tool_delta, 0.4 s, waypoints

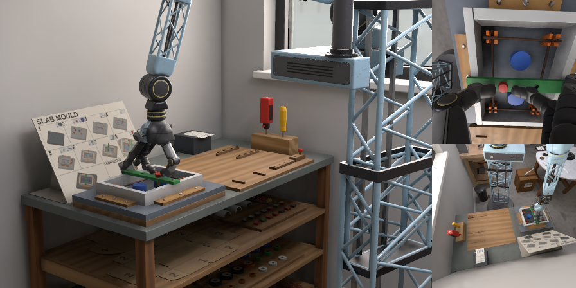R -188 584 2088, 0 100 -1, -79 1 62, 28, tips 0 -27 158, 30 122 159, 0 24 160, -30 124 158. Base. Camera 1543, 0 23 97, 100 1 0

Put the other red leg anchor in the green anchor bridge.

R495499482500501500501t500500500i500504496m500500500r500501499 B500500500
